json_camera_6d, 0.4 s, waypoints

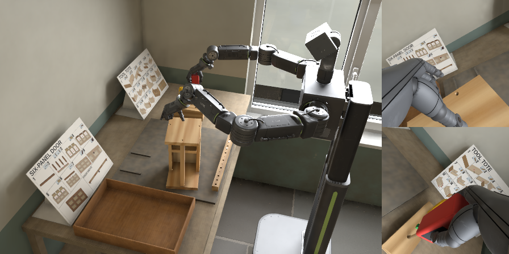R 24 -255 2190, 2 82 57, -100 -2 6, 38, tips 13 13 104, 18 62 105, 3 64 106, -11 59 102, -24 60 92. L -85 -37 1732, 1 70 71, 100 5 -6, 60, tips 13 10 103, 13 -88 104, 5 -37 63, -8 -34 55, -18 -33 50. Base. Camera 2134, 2 -81 -58
{"right": {"position": [0.024, -0.255, 2.190], "rotation": [-0.063, 0.568, -0.820, -0.998, -0.023, 0.060], "gripper": 0.038, "thumb": [0.013, 0.013, 0.104], "index": [0.018, 0.062, 0.105], "middle": [0.003, 0.064, 0.106], "ring": [-0.011, 0.059, 0.102], "little": [-0.024, 0.060, 0.092]}, "left": {"position": [-0.085, -0.037, 1.732], "rotation": [0.080, -0.709, 0.701, 0.997, 0.052, -0.061], "gripper": 0.060, "thumb": [0.013, 0.010, 0.103], "index": [0.013, -0.088, 0.104], "middle": [0.005, -0.037, 0.063], "ring": [-0.008, -0.034, 0.055], "little": [-0.018, -0.033, 0.050]}, "base": [0.000, 0.000, 0.000]}

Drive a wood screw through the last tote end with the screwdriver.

{"right": {"position": [0.024, -0.267, 2.182], "rotation": [-0.062, 0.568, -0.821, -0.998, -0.017, 0.063], "gripper": 0.022, "thumb": [0.013, 0.037, 0.098], "index": [0.017, 0.045, 0.100], "middle": [0.003, 0.053, 0.102], "ring": [-0.010, 0.054, 0.101], "little": [-0.024, 0.060, 0.092]}, "left": {"position": [-0.085, -0.037, 1.732], "rotation": [0.080, -0.710, 0.700, 0.997, 0.051, -0.061], "gripper": 0.061, "thumb": [0.012, 0.010, 0.104], "index": [0.013, -0.090, 0.103], "middle": [0.005, -0.037, 0.063], "ring": [-0.008, -0.034, 0.055], "little": [-0.018, -0.033, 0.050]}, "base": [0.000, 0.000, 0.000]}
